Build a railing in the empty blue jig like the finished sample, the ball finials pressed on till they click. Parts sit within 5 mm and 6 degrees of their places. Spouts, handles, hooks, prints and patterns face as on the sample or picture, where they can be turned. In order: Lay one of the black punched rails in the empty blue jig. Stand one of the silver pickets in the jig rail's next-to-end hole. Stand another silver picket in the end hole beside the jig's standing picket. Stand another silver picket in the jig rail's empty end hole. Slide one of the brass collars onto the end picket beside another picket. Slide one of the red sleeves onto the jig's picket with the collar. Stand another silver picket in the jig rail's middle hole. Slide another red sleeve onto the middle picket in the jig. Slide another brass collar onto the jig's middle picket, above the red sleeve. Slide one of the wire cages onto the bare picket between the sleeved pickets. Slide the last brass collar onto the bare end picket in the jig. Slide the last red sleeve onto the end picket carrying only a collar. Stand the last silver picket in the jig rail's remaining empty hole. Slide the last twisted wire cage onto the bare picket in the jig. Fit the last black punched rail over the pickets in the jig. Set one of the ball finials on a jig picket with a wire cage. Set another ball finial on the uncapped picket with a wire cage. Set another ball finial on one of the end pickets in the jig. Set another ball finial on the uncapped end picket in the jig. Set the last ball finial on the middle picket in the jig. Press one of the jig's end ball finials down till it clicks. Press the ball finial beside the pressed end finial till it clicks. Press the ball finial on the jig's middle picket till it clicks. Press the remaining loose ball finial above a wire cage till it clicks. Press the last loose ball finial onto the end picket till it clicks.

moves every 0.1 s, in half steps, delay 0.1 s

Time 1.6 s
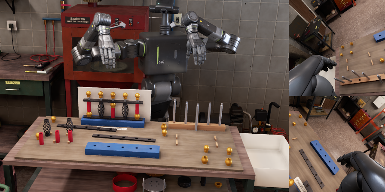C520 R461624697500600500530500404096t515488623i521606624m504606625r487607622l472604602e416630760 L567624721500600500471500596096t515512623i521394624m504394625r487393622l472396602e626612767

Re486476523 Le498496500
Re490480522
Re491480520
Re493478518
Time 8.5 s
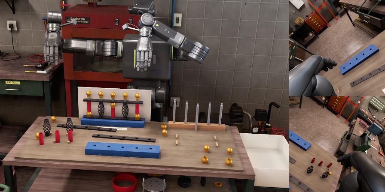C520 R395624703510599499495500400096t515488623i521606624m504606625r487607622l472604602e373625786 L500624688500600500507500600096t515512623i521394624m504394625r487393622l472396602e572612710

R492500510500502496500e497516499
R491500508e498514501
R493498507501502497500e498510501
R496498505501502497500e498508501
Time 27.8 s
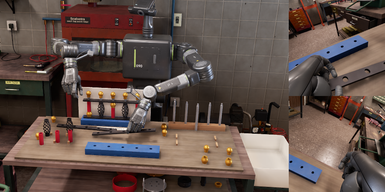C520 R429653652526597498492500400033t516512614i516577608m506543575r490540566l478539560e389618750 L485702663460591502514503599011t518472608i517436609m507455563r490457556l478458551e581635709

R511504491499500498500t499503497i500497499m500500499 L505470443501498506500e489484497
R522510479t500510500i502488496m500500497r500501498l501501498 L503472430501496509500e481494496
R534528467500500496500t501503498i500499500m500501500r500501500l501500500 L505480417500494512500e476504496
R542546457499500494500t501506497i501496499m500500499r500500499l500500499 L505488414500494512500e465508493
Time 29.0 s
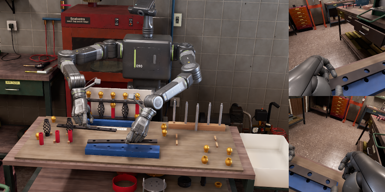C520 R445685633537593494491497400024t516520606i516574607m506543574r490540566l479539560e402633735 L486698628450586502508503600011t518471608i517436609m507455563r490457556l478458551e565640708

R506522501
R502506503
hold
L502494503
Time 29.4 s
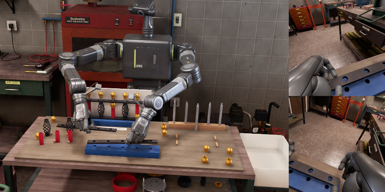C520 R445688633537593494491497400024t516520606i516574607m506543574r490540566l479539560e402635734 L486698627450586501508503600011t518471608i517436609m507455563r490457556l478458551e565639708

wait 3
L501494506
hold
L501494506
hold
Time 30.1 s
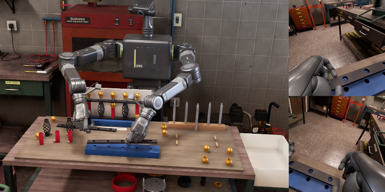C520 R445688633537593494491497400024t516520606i516574607m506543574r490540566l479539560e402635734 L485698628450587501508503600011t518471608i517436609m507455563r490457556l478458551e565639708

hold
hold
R502512503 L504502507499500503500
R503530505500498500500 L506508510500502504500
R505548504 L507516512500502504500
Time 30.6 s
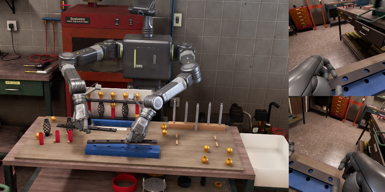C520 R445691633537593494492497400024t516520606i516574607m506543574r490540566l479539560e402636734 L485699628449586502509503600011t518471608i517436609m507455563r490457556l478458551e566640708

R506552501 L506512510500502504500
R504548502 L505512511500502504500
R504540502 L505512511t501475483i506525482
R502532503497500499500 L504512510499502503500
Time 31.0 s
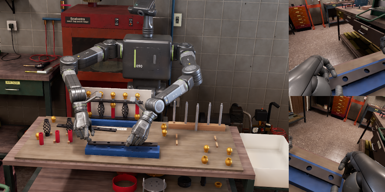C520 R446700633537593494492497400024t516520606i516574607m506543574r490540566l479539560e404641734 L486703630447585503510503599011t518471608i517436609m506455563r490457556l478458551e567642708

R502528503e508514495 L504510507
R502522503 L503508505
R504518502 L502506503
R502514503 L502504503
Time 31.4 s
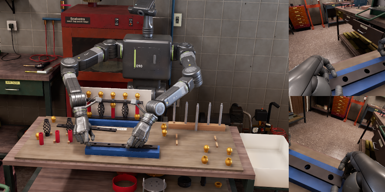C520 R446706633538592494492496400024t516520606i516574607m506543574r490540566l479539560e405643733 L486706630447585503510503599011t518471608i517436609m507455563r490457556l478458551e567644709

R502508503 L502500503
hold
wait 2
Rt501504500i501495500
hold
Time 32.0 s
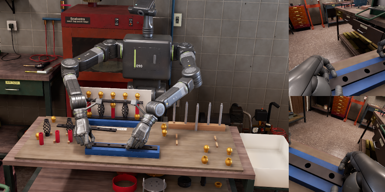C520 R446707633538592493492496400024t516520606i516574607m506543574r490540566l479539560e405644733 L486706630447584503510503599011t518471608i517436609m507455563r490457556l478458551e567645709

Ri500495500
Rt500503500i500495500
Ri500495500
Rt500502500i501495500
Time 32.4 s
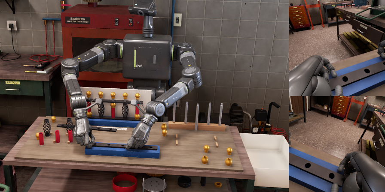C520 R446707633538592493492496400016t517525606i517567608m506543574r490540566l479539560e405644733 L486706630447584503510503599011t518471608i517436609m506455563r490457556l478458551e567645709

Rt500503500i500495500
Rt501503500i501495500
Rt500501499i500498499
Rt500506498i501494497m500500498r500500498l500500498
Rt501511495i502490494m500500497r500500497
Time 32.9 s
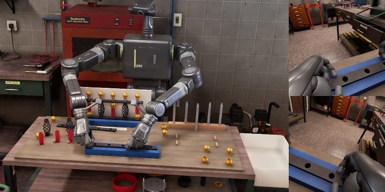C520 R446707633538592493492496400012t517526606i518563608m506543574r490540566l479539559e405644733 L486706630447585503510503599011t518471608i517436609m507455563r490457556l478458551e567645709

Rt501513495i502488493m500500497l501500497
Rt501513495i503486493m500500497r500500497
Ri503485493m500500497r500500497l501501497
Rt501511495i502487494m500500497 L502498503
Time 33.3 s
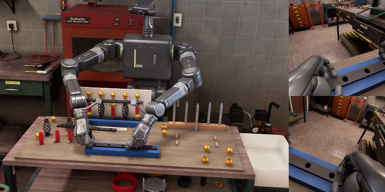C520 R445707633537592494492496400011t518528607i519564608m506543570r490540562l479539556e405644733 L486706630447585503510503599011t518471608i517436609m506455563r490457556l478458551e567645709

Rt500510496i501488495m500500497r500500497l500500498
Rt500510495i501488494m500500497l500500498
Rt501512495i503486493m500500497r500500497l500500498
Rt501513494i503486492m500500497l500501498
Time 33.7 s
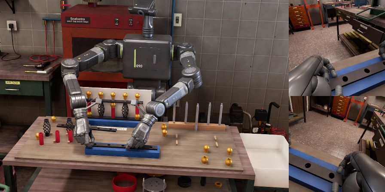C520 R446707633538592493492496400011t517528607i518564609m506544566r491540559l479540553e405644733 L486706630447584503510503599011t518471608i517436609m507455563r490457556l478458551e567645709

Ri503485492r499501498l500501498
Rm500501498
Rl500501499
Rr500501499
hold
hold
Rr500502499
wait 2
R504502502 L502496503499500491500
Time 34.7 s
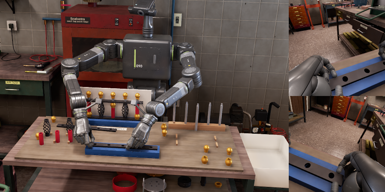C520 R445707633538592494492496400012t518528607i518564609m506545563r490543556l478542551e405644733 L486706630447585503510503599011t518471608i517436609m507455563r490457556l478458551e567645709

R504504502 L500496504497500480500
L499496503497500473500
L499496503497498473500t501475482
L499496503498498482500
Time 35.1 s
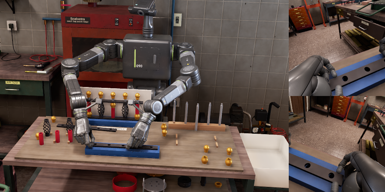C520 R446707633538592493492496400012t518528607i518564609m506545563r490543556l478542551e405644733 L486706630457590502510503599011t518471608i517436609m507455563r490457556l478458551e562641708

R501504502 L501496502497500492500
hold
hold
hold
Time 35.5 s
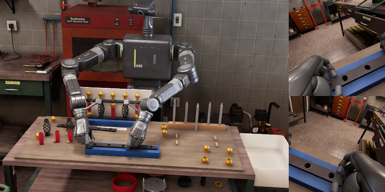C520 R446707633538592493492496400012t518528607i518564609m506545563r490543556l478542551e405644733 L486706630463593500510504599011t518471608i517435609m507455563r490457556l478458551e561640708

R502498503 L502492503
R502494503 L502488503
R499492503 L499488503
L498488501500500500500
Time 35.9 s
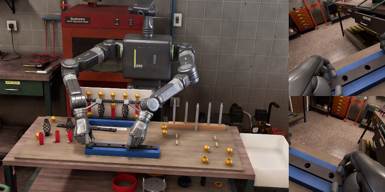C520 R446707633537592494492496400012t518528607i518564609m506545563r490543556l478542551e405644733 L486705630463593501510504599011t518471608i517435609m506455563r490457556l478458551e562640708

hold
R501496502 L501494502
R501500502 L502502503e490500499
R502506503 L502506503
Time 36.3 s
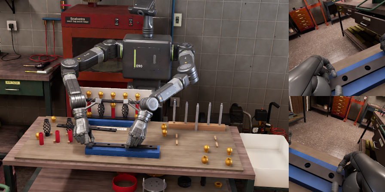C520 R445707633538592494492496400012t518528607i518564609m506545563r490543556l478542551e405644733 L486705630463593501510503599011t518471608i517435609m507455563r490457556l478458551e561640708

L502504503
R502504503
hold
hold
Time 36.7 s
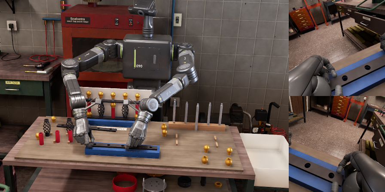C520 R445707633538592493492496400012t518528607i518564609m506545563r490543556l478542551e405645733 L486706630462593501510503599011t518471608i517435609m507455563r490457556l478458551e560640708

hold
R502498503t500507497i501492496 L502498503t500485493i503515493
R502494503t500500501i500499500 L502494503t499500500i500501500
Rt500499500i500501500 Lt500501500i500499500
Rt500498500i500502500 L501492502t500502500i500498500
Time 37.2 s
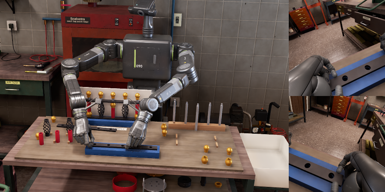C520 R445707633538592494492496400013t518527608i518564609m506545563r490543556l478542551e405644733 L486706630463593501510503599012t517472608i517435609m506455563r490457556l478458551e560640708

Rt500497500i500503500 L502478503t500503500i499497500
Rt500497500i500503500 L505456504t499506500i499494499m500501504r500501502l500501501
Rt499494499i499508499m500499505r500499502l500499503 L512430509499500498500t499506499i499493499m500501506r500502506l501502505
R502492503t499497499i498506499m500499507r500498506 L523412514499502494500m500500506r500501504l500501504
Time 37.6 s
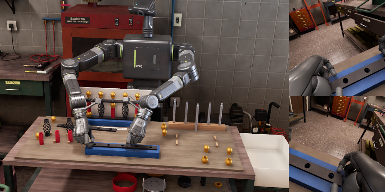C520 R445706633538592494492496400019t517523607i518569609m506544564r490543556l478541552e405644733 L486699630463593501510504599019t517477608i517429609m507456566r490458558l478459553e563635708

R502478503m500499507r500498504l501498506 L539402525496504490500t500502499i500498499m500500506r500503504l500501503e549424500
R505462504m500500506r500498506 L555402536496504486500m500500505r500502504l500500502
R518450510501498502500r500499505l500500503 L569406547495506484500m500500504
R536446520m500500503l500500502 L574412551494506483500l500500502
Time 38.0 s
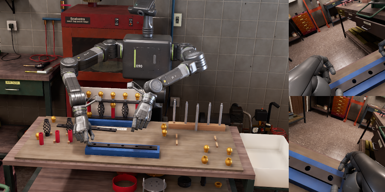C520 R446701633537593494493496400022t517521607i516573608m506543573r490540564l479539557e404642734 L495681636471596498513506599022t517479607i517427608m506456573r490461564l478460556e575620709

R561444530499494506500l500500502e494456499 L579418552495508480500r500500502
R579446540497492511500m500500501r500500501 L580424554493508478500m500500501l500500502e571430534
R595446547495488515500 L583428554493508478500r500499501
R599446549496486517500 L586432555493506478500r500499501l501500501
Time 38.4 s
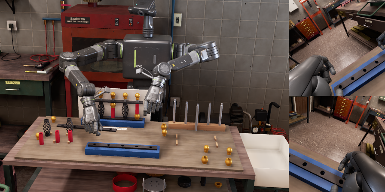C520 R459691640532595494498494400022t517521607i516573608m506543574r490540566l478539559e403633733 L511667645483598495519509598022t517479607i517427608m506456574r490460566l478460558e589607715

R603450551496484519500 L590436557495506480500
R603452551496484519500 L591442559496506482500l501501501
R603456551496484519500 L587452557498506485500e572470552
R603458551496482519500 L578464550498504489500e564478550
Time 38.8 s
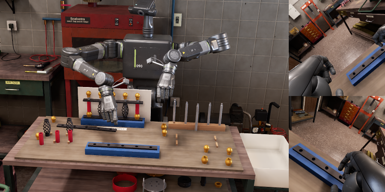C520 R478683649521598494509492401022t517521607i516573608m506543574r490540566l478539559e408626730 L528656656495599491523510597022t517479607i517427608m506456574r490460566l479461560e604600724

R603464551496482519500 L562478539500502493500
R604470553496484519500e559466470 L544488529
R605476552496486517500e566466470 L524494516
R605482552496486517500e572468472 L510496508
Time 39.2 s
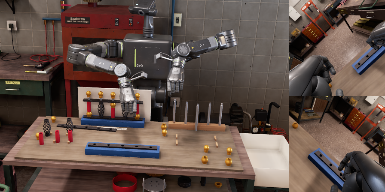C520 R497676658509599492520490403022t517521607i516573608m506543574r490540566l478539559e419619725 L537653661497600491524510597022t517479607i517427608m506456574r490460566l479461560e612598731

R594500550498488513500e575484472
R581506544498492508500
R555520532499496506500 L497496502
R533524519
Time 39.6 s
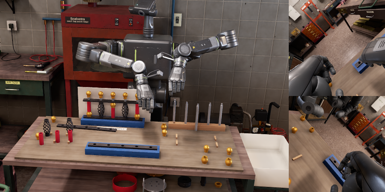C520 R513678666503600491527491404022t517521607i516573608m506543574r490540566l478539559e431618720 L538653662497600491524509597022t517479607i517427608m506456574r490460566l479461560e612599731

R512520509
hold
hold
hold
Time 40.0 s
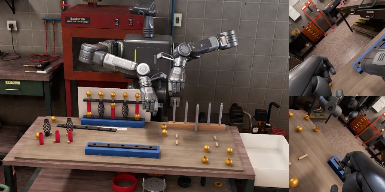C520 R515681667502600491527491404022t517521607i516573608m506543574r490540566l478539559e432619719 L538653662498600491524509597022t517479607i517427608m506456574r490460566l479461560e612599731

hold
hold
hold
R494498501 L496498500
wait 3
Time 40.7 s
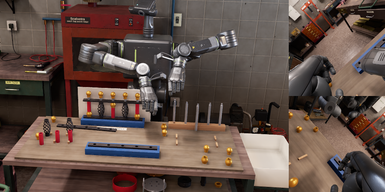C520 R514681667502600491527491404022t517521607i516573608m506543574r490540566l478539559e432619720 L537653661497600491524509597022t517479607i517427608m506456574r490460566l479461560e612599731

hold
Ri500501501
Rt501496507i500507509m500501509
Rt502485516i501519517m499509530
Rt500474516i503527514m499536546
Rt500472509i505520507m500558539
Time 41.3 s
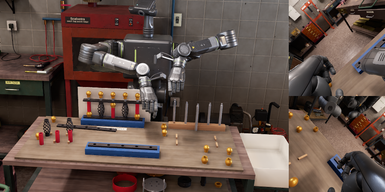C520 R514681667502600491527491404051t518507622i517593625m505553606r490540566l478539559e432619720 L537653661498600491524509597022t517479607i517427608m506456574r490460566l479461560e612599731

Rt498481501i505512500m501546519
Rt498491499i505505499m501530503
hold
Rm501507500
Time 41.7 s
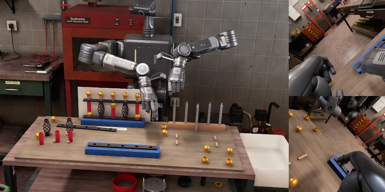C520 R514681667502600491527491404096t516488623i523604625m506604625r490540566l478539559e432619720 L537653661498600491524509597022t517479607i517427608m506456574r490460566l479461560e612599731

Li500500501
Rm500501500 Lt500502504i500496506m499500505
Lt501511513i501485515m498494525
Lt500523517i503474516m499469545
Lt499529511i504476509m499444542
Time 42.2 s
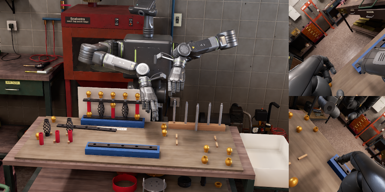C520 R514681667502600491527491404096t515488623i524604625m506606625r490540566l478539559e432619720 L537653661498600491524509597035t518486616i517416620m507454592r490460566l479461560e612599731

Lt500521503i506485501m499452523
Lt498510499i505493499m503469505
Lt498504499m502486500
Lm502492500
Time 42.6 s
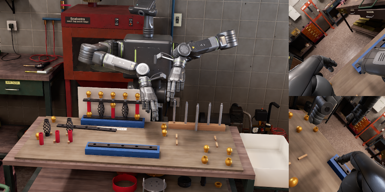C520 R514681667502600491527491404096t515488623i524604625m506606625r490540566l478539559e432619720 L537653661498600491524509597096t516511623i523394624m505400625r490460566l479461560e612599731

hold
hold
R496488519t500508501i500496500m500496500
R497478540t500514501i500491500m500490500
